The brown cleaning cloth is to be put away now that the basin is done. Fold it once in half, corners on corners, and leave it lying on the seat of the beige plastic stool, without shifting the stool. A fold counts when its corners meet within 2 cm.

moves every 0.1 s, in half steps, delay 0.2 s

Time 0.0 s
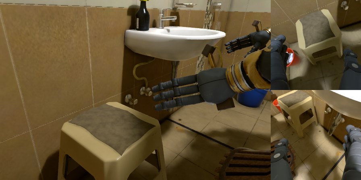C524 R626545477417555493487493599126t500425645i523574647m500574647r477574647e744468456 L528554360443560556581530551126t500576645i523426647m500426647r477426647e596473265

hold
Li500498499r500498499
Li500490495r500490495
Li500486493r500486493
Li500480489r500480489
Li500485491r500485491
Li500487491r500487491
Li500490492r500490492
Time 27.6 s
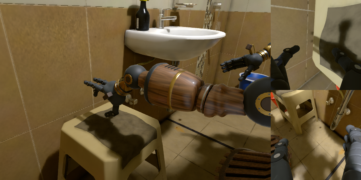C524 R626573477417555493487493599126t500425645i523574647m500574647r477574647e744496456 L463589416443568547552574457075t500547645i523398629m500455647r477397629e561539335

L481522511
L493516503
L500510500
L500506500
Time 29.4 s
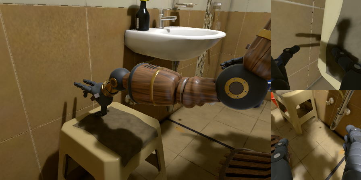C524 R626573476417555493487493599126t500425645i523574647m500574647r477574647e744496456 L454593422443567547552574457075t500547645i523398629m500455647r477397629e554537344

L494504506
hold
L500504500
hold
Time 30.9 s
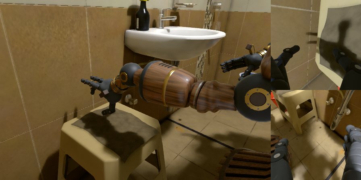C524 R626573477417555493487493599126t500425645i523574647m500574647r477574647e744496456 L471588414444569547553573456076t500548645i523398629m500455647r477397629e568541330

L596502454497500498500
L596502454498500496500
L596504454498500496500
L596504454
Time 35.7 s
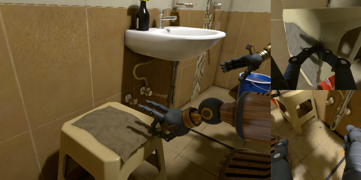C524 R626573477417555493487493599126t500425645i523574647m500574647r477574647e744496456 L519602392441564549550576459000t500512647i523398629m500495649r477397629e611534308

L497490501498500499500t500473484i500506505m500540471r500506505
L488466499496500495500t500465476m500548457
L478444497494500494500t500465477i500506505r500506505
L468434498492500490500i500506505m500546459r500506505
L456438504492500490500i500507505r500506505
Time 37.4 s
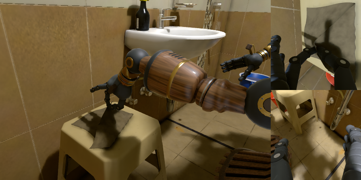C524 R626573477417555493487493599126t500425645i523574647m500574647r477574647e744496456 L473586411459585534565553446000t500511645i523419644m500498647r477418644e561539334

L489504524494500494500i500503501r500503501
L498500506r500502501
Li500502501
hold
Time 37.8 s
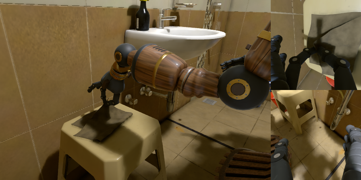C524 R626573477417555493487493599126t500425645i523574647m500574647r477574647e744496456 L471587417464589530568546443000t500511645i523422645m500498647r477421644e557538344

hold
hold
L499506519497500498500
L499512540496500495500
L499516552496500492500
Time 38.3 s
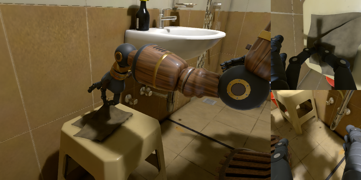C524 R626573476417555493487493599126t500425645i523574647m500574647r477574647e744496456 L471587418465589529568545443000t500511645i523422645m500498647r477422645e557538346

L499520548493500493500
L500528539491500492500
L502534530492500490500
L502532523494500491500
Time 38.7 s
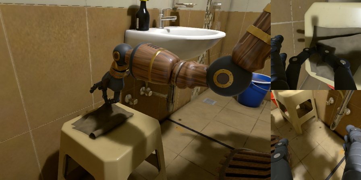C524 R626573477417555493487493599126t500425645i523574647m500574647r477574647e744496456 L471593428470592524571538441000t500511645i523422645m500498647r477422645e554535359

L502526516494500494500
L502514508
hold
hold
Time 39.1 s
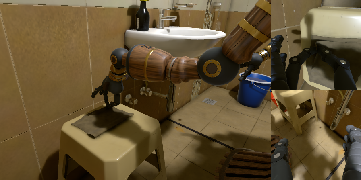C524 R626573477417555493487493599126t500425645i523574647m500574647r477574647e744496456 L471598432475595521573532440000t500511645i523422645m500498647r477422645e551532365

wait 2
Lt500470481i500498499m500541466r500498499
Lt500489492i500488494m500517486r500488494
Lt500512499i500486492m500484499r500486492
Lt500520500i500483490m500472500r500483490
Lt500524501i500487491m500469501r500487491
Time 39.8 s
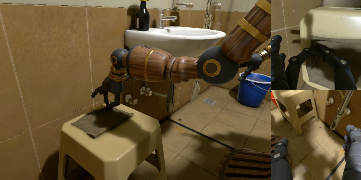C524 R626573477417555493487493599126t500425645i523574647m500574647r477574647e744496456 L471598432475594521573533440000t500512644i523413641m500496645r477413641e551532365

Lt500517501i500488491m500479501r500488491
Lt500507500m500492500
hold
L500498500m500501500
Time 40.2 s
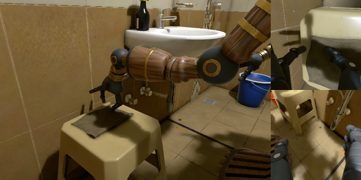C524 R626573477417555493487493599126t500425645i523574647m500574647r477574647e744496456 L471598432475595521573533440047t500533645i523399631m500468646r477399631e551532365

L499496502
L498492503
L498488503
L496484502
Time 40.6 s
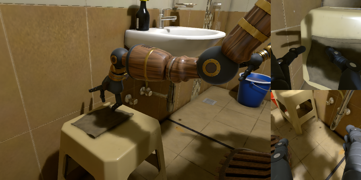C524 R626573477417555493487493599126t500425645i523574647m500574647r477574647e744496456 L471597432475595521573533440046t500532645i523398629m500469646r477398630e551532366

L495482504
L494476506
L494472506
L494466506
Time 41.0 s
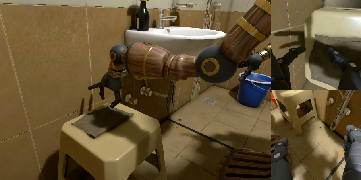C524 R626573477417555493487493599126t500425645i523574647m500574647r477574647e744496456 L469593433475595521573533440046t500532645i523398629m500469646r477398630e550532366

L492462504
L493468503
hold
L499496502
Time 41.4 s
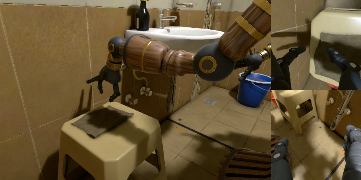C524 R626573477417555493487493599126t500425645i523574647m500574647r477574647e744496456 L468586434475594521573533440046t500532645i523398629m500469646r477398630e549531367

hold
hold
L516482484502500504500
L531460465507500507500
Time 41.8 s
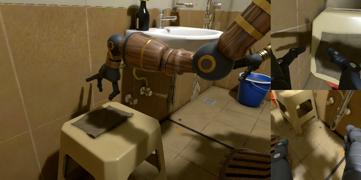C524 R626573477417555493487493599126t500425645i523574647m500574647r477574647e744496456 L468586434475595521573533440046t500532645i523398629m500469646r477398630e548530367

L543448450511500512500
L549442441512500515500
L558452435512500515500
L564466430513500513500
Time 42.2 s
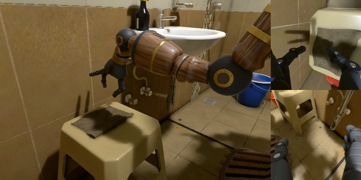C524 R626573476417555493487493599126t500425645i523574647m500574647r477574647e744496456 L476575425467590527569543442046t500532645i523398629m500469646r477398630e558538353

L567476425513500513500
L566480424512500515500
L567482425512500515500
L570482424513500513500
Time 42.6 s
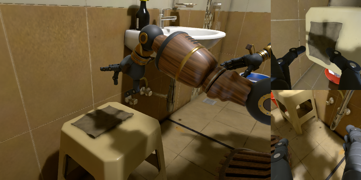C524 R626573476417555493487493599126t500425645i523574647m500574647r477574647e744496456 L490569409457583535564556447046t500532645i523398629m500469646r477398630e572542328

L569482426513500513500
L565482428513500513500
L559484434511500512500
L553486442509500511500
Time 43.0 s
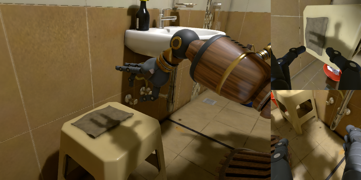C524 R626573476417555493487493599126t500425645i523574647m500574647r477574647e744496456 L505565393449574543558567453046t500532645i523398629m500469646r477398630e584533299

L545488451508500510500
L536492461506500509500
L520496477
L507498493
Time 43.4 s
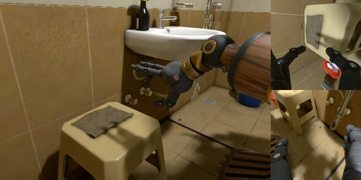C524 R626573476417555493487493599126t500425645i523574647m500574647r477574647e744496456 L515562383443568547552574457046t500532645i523398629m500469646r477398630e588519279

L500500500500500500500
hold
hold
hold
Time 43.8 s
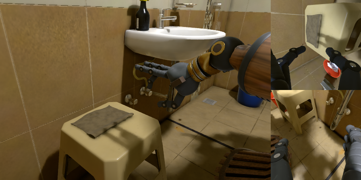C524 R626573477417555493487493599126t500425645i523574647m500574647r477574647e744496456 L516562382443567547552574457046t500532645i523398629m500469646r477398630e588518278

hold
hold
hold
hold
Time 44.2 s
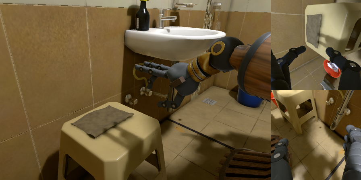C524 R626573476417555493487493599126t500425645i523574647m500574647r477574647e744496456 L516562382443567547552574457046t500532645i523398629m500469646r477398630e588518278

hold
hold
hold
hold
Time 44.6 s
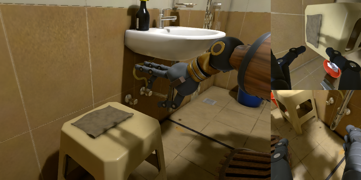C524 R626573476417555493487493599126t500425645i523574647m500574647r477574647e744496456 L516562382443567547552574457046t500532645i523398629m500469646r477398630e588518278

done
